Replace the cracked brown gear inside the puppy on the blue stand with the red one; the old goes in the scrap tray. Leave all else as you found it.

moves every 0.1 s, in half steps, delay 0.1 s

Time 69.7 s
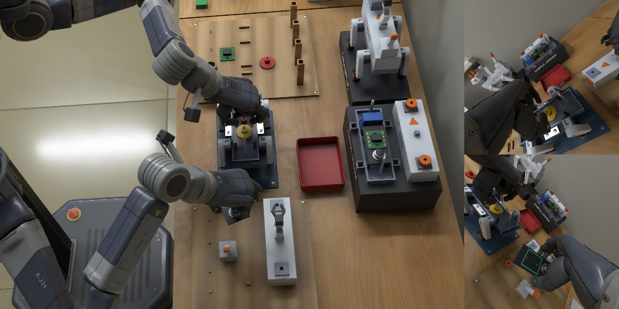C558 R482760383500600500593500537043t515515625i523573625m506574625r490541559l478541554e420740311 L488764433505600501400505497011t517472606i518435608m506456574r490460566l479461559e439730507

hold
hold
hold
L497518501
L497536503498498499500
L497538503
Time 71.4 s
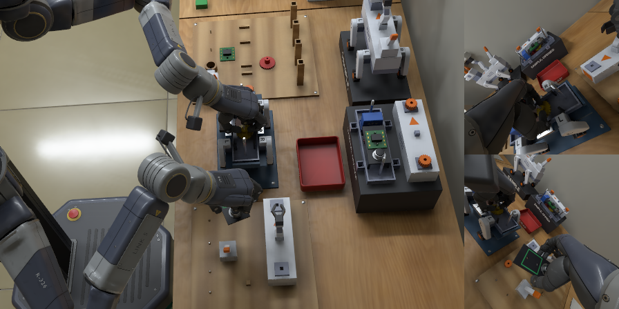C558 R482760383500600500593500537043t515515625i523573625m506574625r490541559l478541554e420740311 L488772433505600500400505496004t517467607i518441608m506456574r490460566l479461559e437734508

Lt500499499i500501499m500500499r500500499
Lt501495498i501504497m500500497r500500497l500500498
L497492501l501500497
L497484501t501496498i501505498m500500497r500500497
L498472499t500496499m500500497r500500497l501499497
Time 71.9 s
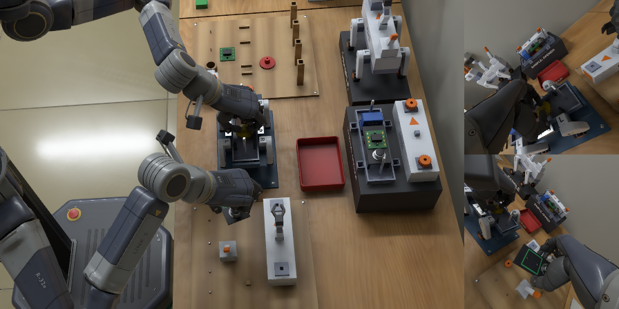C558 R482760383500600500593500537043t515515625i523573625m506574625r490541559l478541554e420740311 L488771433505600500400505496003t518467606i519442607m506456572r490460563l479461557e437734508

L498460499m500500497r500500497
L498450504m500500497r500500497l500500498
L499446508m500500497r500499497l500500498e508472501
L504450526e500470515
L511458553m500500497r500499498l500499498e484478537
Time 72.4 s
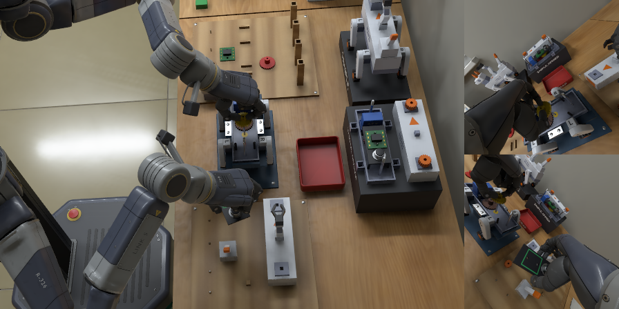C558 R482759383500600500593500537043t515515625i523573625m506574625r490541559l478541554e420740311 L488759434505600500400505496002t518467606i519442608m506456567r490460559l479460553e439729507

L518470578e466494553
L523488596e451504561
L525506603m500499498r499499499l500499499e441514564
L525522603e441516555
L524534598
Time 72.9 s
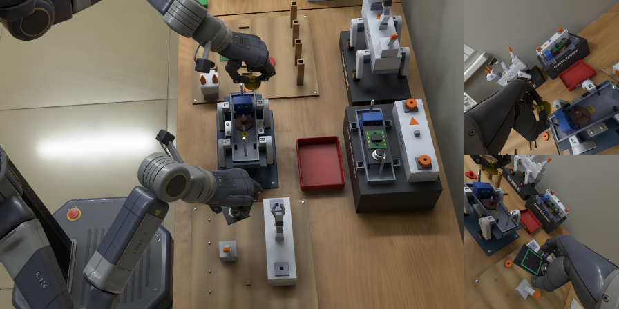C558 R482760383500600500593500537043t515515625i523573625m506574625r490541559l478541554e420740311 L494756457505600500400505496002t518467606i519442608m506456563r490459557l478459551e429728521

L523546596r500498499
L520558588
L518568578e450532519
L515580566e458532512
L513588554e464538502
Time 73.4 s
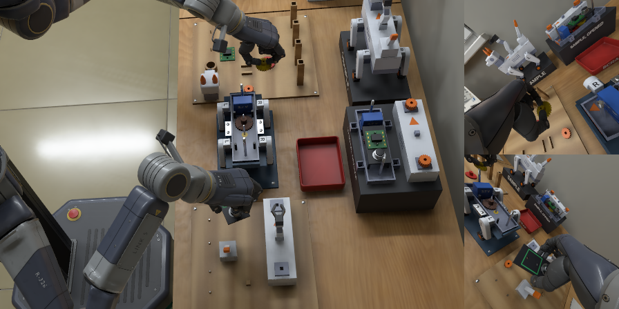C558 R482759383500600500593500537043t515515625i523573625m506574625r490541559l478541554e420740311 L500771481505600500400505496003t518466606i519442608m506455563r490457556l478458551e413736531

L508586536e472540494
L503574519e483534490
L499556506t499498498e490526489
L499538502t499499499i500503499m500500501r500501501l500500501e495518491
L498522499m500501503r500501502l501501502
